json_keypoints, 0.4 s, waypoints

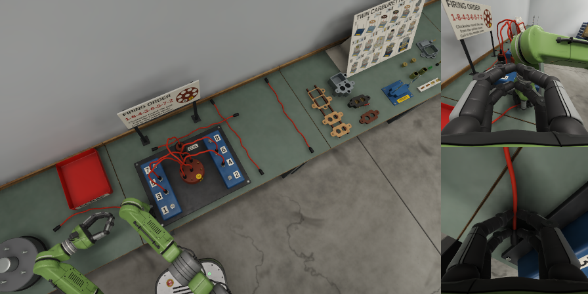R 524 107 16, 1 0 -100, 85 -53 1, 3, tips 18 -8 148, 18 11 148, -18 11 145, -18 -13 145. L 512 200 242, 49 -85 -17, -87 -50 0, 0, tips 18 8 145, 18 -5 146, -18 -7 146, -18 6 146. Base. Camera 351 -188 1354, 31 -9 -95, -20 -98 3
{"right": {"points": [523.2, 106.8, 135.9, 514.2, 112.7, 15.9, 533.7, 100.5, 16.0], "thumb": [18.3, -8.3, 147.9], "index": [18.4, 10.8, 147.9], "middle": [-18.4, 11.2, 145.3], "ring": [-18.4, -12.5, 145.4]}, "left": {"points": [453.3, 302.4, 262.3, 503.5, 194.8, 241.8, 520.8, 204.8, 241.8], "thumb": [18.3, 8.2, 145.2], "index": [18.4, -5.0, 145.9], "middle": [-18.4, -6.6, 145.7], "ring": [-18.4, 6.3, 145.9]}, "base": [0.0, 0.0, 0.000]}

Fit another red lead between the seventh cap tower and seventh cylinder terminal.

{"right": {"points": [522.1, 104.7, 147.9, 514.4, 111.1, 27.9, 531.3, 100.4, 27.9], "thumb": [18.3, 18.8, 132.8], "index": [18.4, -25.9, 124.7], "middle": [-18.4, -19.2, 127.9], "ring": [-18.4, 18.0, 128.7]}, "left": {"points": [453.6, 302.4, 262.3, 503.6, 194.7, 241.8, 521.4, 204.9, 241.8], "thumb": [18.3, 5.2, 145.2], "index": [18.4, -1.0, 145.0], "middle": [-18.4, -2.9, 144.5], "ring": [-18.4, 3.1, 144.6]}}
